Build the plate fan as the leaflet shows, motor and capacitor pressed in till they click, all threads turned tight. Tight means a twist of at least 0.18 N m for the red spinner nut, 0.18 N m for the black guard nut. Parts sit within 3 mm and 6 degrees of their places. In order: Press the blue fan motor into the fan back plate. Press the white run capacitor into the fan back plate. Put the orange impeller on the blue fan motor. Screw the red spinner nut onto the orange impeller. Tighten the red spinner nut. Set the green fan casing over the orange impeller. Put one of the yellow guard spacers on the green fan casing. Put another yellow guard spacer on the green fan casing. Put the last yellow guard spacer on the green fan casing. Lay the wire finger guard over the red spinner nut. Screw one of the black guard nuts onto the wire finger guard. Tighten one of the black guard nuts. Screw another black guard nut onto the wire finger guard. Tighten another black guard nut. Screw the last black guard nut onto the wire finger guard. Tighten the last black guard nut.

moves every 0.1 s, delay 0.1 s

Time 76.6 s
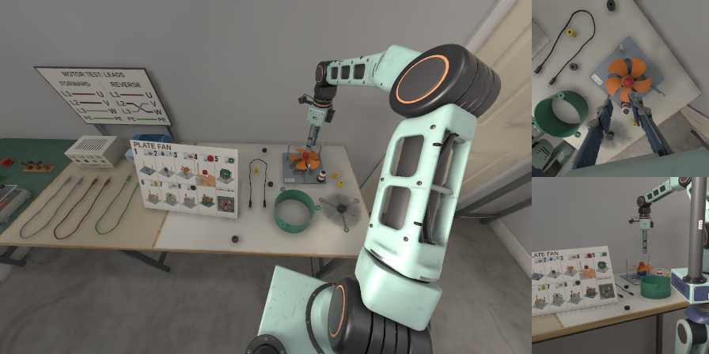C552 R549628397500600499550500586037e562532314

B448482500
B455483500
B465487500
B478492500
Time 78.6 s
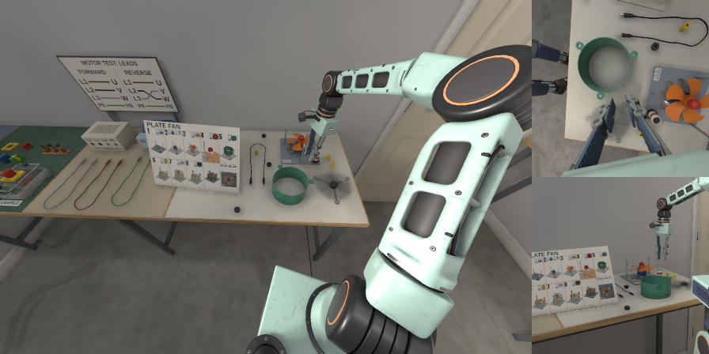C552 R547631384490599495456500590026e575532308

R498505488495456504500e507518511
R498505489495456503500e503517512
R498505489495456503500e499515512
R498505489495456502500e496513512
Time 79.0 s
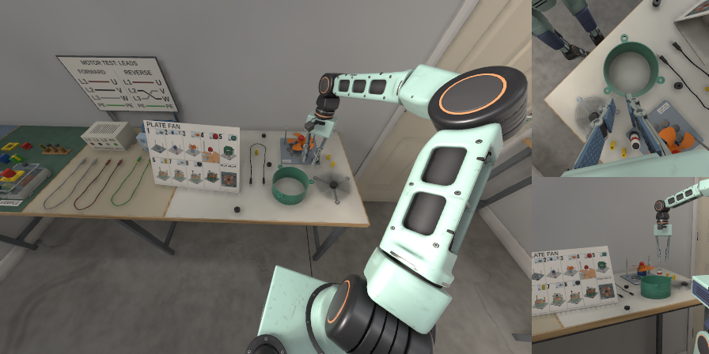C552 R546633379492598482409501542026e579540312

R499505490495456500500e494511511
R499505490495455499500
R499505489494455499500
R499505489495455498500
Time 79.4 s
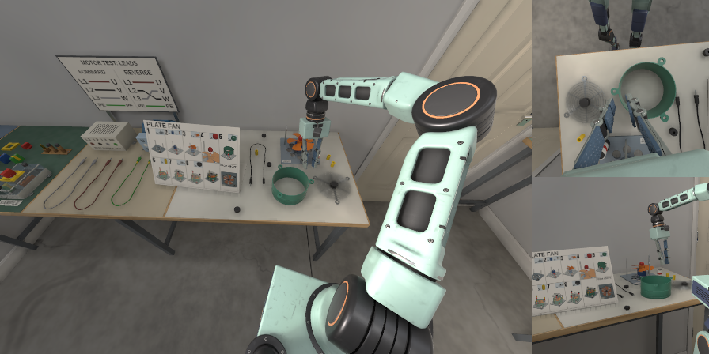C552 R546636375507596474403501476026e577544317

R499505490496456497500e494498502
R499504490496456496500e496496499
R500505490496455496500e497493496
R499505490498456495500e499489493
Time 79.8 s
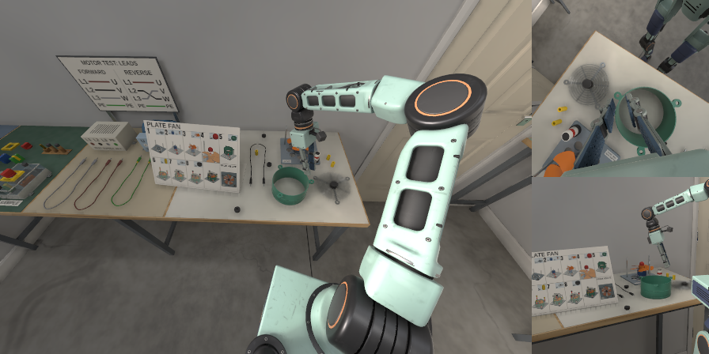C552 R545638370529593479440501420026e574543318

R499505490499456495500e501487490
R499506489499456495500e504485487
R499506489500457495500e506485484
R498506489501456495500e509484481
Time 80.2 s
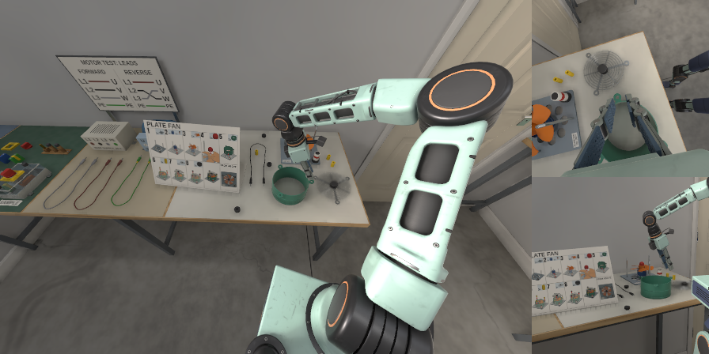C552 R545640366543590502503501400026e574538313

R497507488502457496500e512484479
R497508487502458496500e515485477
R497509486502461497500e516488477
R496512484502474498500e511495486
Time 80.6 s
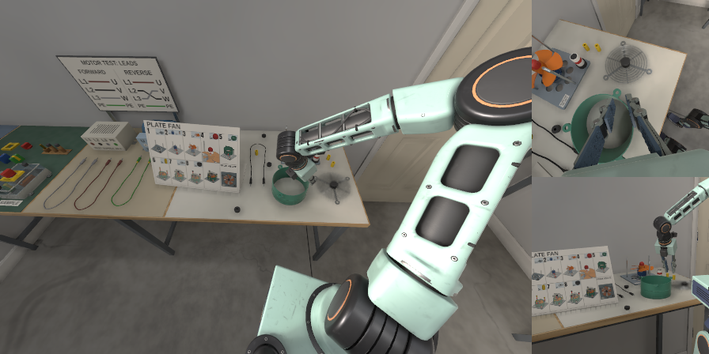C552 R544643361539586533564500423026e579531305

R497513483501489500500e505501497
R498509490500497500500e502503501
Re500501501
R500501499
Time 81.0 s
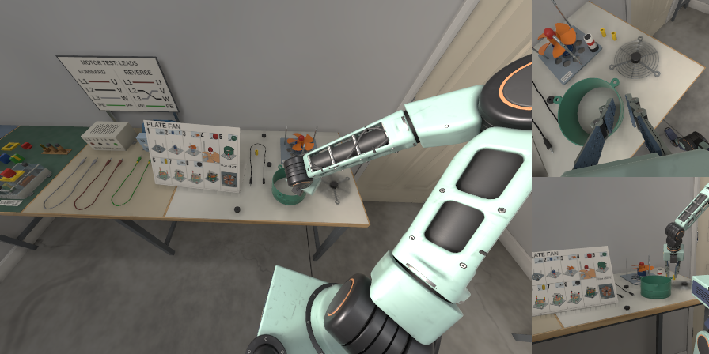C552 R542648354531585544582500442026e582530301

R500500500
R500502501
R502509507
R504517512499500501500
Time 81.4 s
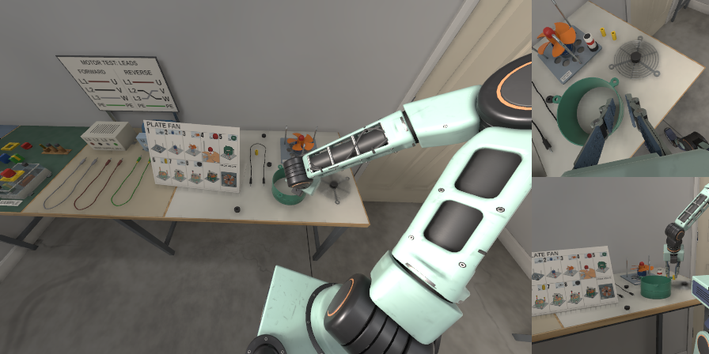C552 R542648354531585543581500442026e582530302

R503519510
R501516504
R500508500
R500502500
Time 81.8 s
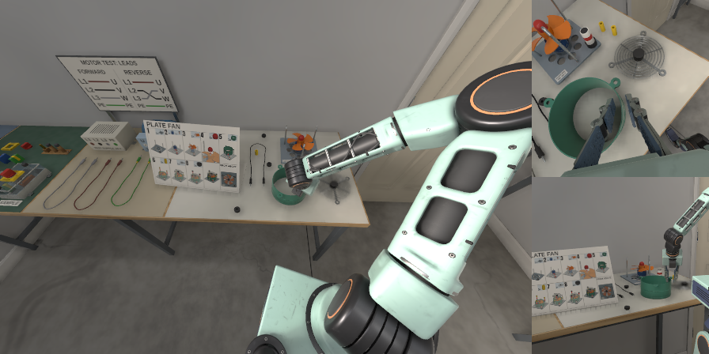C552 R543656358530585542581500442026e583536307

hold
R500500500500500500474
hold
hold
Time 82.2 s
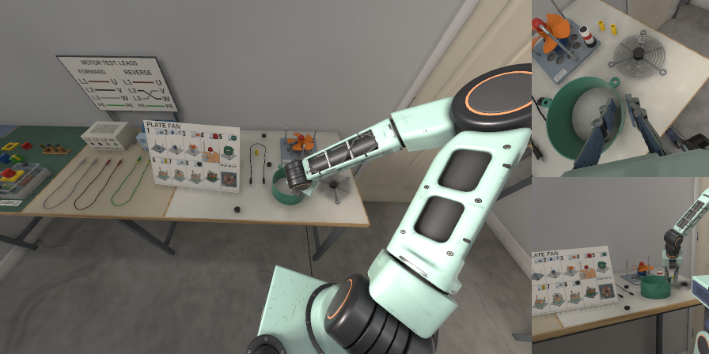C552 R544656358530585543581500442025e583536307

hold
hold
hold
hold
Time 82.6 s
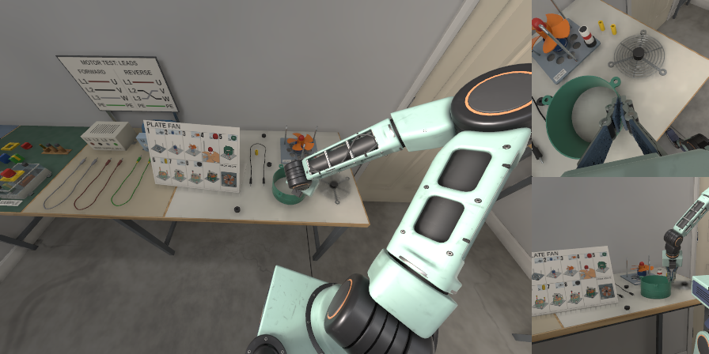C552 R544656358531585542581500442003e583536307

hold
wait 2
R499500501
hold
hold
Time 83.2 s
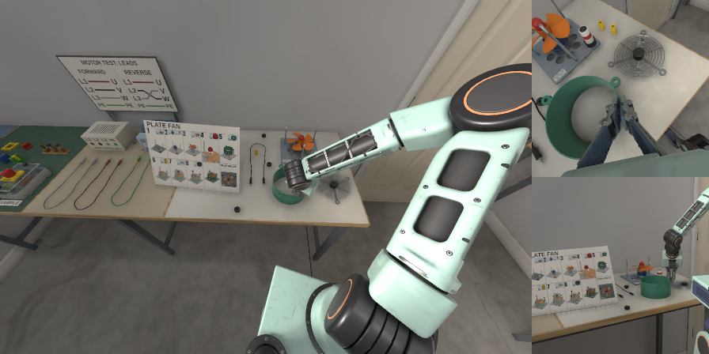C552 R543656358531585542581499442002e582536308

hold
R500482501501499500500e504488487
R501463503501498500500e503473471
R504449509501496501500e502465459
